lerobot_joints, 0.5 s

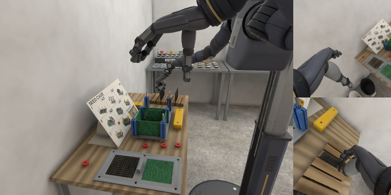R joints 20 49 -24 54 64 -43 -14, 509 -544 99, -16 1 -99, 98 -7 -16, 13, tips 15 32 124, 23 61 125, 6 61 125, -10 40 66, -22 39 60. L joints -60 60 89 122 104 -66 -14, 359 470 551, 29 -9 -95, -91 27 -30, 96, tips 15 12 123, 21 -106 124, 4 -106 125, -13 -107 122, -28 -104 102. Torso joints 909. Base. Camera 304 863 647, 22 -89 -40, -97 -22 -3
{"right_j1.pos": 19.9, "right_j2.pos": 49.0, "right_j3.pos": -24.1, "right_j4.pos": 53.9, "right_j5.pos": 63.8, "right_j6.pos": -42.8, "right_j7.pos": -13.8, "right_grip.pos": 14, "right_thumb_x.pos": 15.4, "right_thumb_y.pos": 32.5, "right_thumb_z.pos": 124.0, "right_index_x.pos": 23.2, "right_index_y.pos": 60.6, "right_index_z.pos": 124.9, "right_middle_x.pos": 6.1, "right_middle_y.pos": 61.1, "right_middle_z.pos": 125.3, "right_ring_x.pos": -9.9, "right_ring_y.pos": 40.1, "right_ring_z.pos": 66.1, "right_little_x.pos": -21.7, "right_little_y.pos": 39.0, "right_little_z.pos": 59.5, "left_j1.pos": -59.9, "left_j2.pos": 59.7, "left_j3.pos": 88.9, "left_j4.pos": 122.0, "left_j5.pos": 103.7, "left_j6.pos": -66.0, "left_j7.pos": -14.0, "left_grip.pos": 100, "left_thumb_x.pos": 15.0, "left_thumb_y.pos": 12.0, "left_thumb_z.pos": 123.1, "left_index_x.pos": 21.1, "left_index_y.pos": -105.7, "left_index_z.pos": 124.2, "left_middle_x.pos": 4.0, "left_middle_y.pos": -106.2, "left_middle_z.pos": 125.3, "left_ring_x.pos": -12.6, "left_ring_y.pos": -106.9, "left_ring_z.pos": 121.6, "left_little_x.pos": -28.2, "left_little_y.pos": -104.4, "left_little_z.pos": 102.2, "t1.pos": 909.1, "forward.pos": 0.0, "left.pos": 0.0, "turn_left.pos": 0.0}

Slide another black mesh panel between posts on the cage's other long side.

{"right_j1.pos": 20.0, "right_j2.pos": 48.9, "right_j3.pos": -24.1, "right_j4.pos": 53.9, "right_j5.pos": 63.8, "right_j6.pos": -42.8, "right_j7.pos": -13.8, "right_grip.pos": 0, "right_thumb_x.pos": 17.8, "right_thumb_y.pos": 56.6, "right_thumb_z.pos": 117.8, "right_index_x.pos": 20.6, "right_index_y.pos": 46.7, "right_index_z.pos": 119.1, "right_middle_x.pos": 4.4, "right_middle_y.pos": 47.3, "right_middle_z.pos": 117.5, "right_ring_x.pos": -10.2, "right_ring_y.pos": 40.1, "right_ring_z.pos": 66.5, "right_little_x.pos": -21.4, "right_little_y.pos": 39.1, "right_little_z.pos": 59.9, "left_j1.pos": -59.9, "left_j2.pos": 59.7, "left_j3.pos": 88.9, "left_j4.pos": 122.0, "left_j5.pos": 103.7, "left_j6.pos": -66.0, "left_j7.pos": -14.1, "left_grip.pos": 100, "left_thumb_x.pos": 15.0, "left_thumb_y.pos": 12.0, "left_thumb_z.pos": 123.1, "left_index_x.pos": 21.1, "left_index_y.pos": -105.6, "left_index_z.pos": 124.2, "left_middle_x.pos": 4.0, "left_middle_y.pos": -106.2, "left_middle_z.pos": 125.3, "left_ring_x.pos": -12.6, "left_ring_y.pos": -106.9, "left_ring_z.pos": 121.5, "left_little_x.pos": -28.2, "left_little_y.pos": -104.4, "left_little_z.pos": 102.2, "t1.pos": 909.1, "forward.pos": 0.2, "left.pos": 0.0, "turn_left.pos": 0.0}
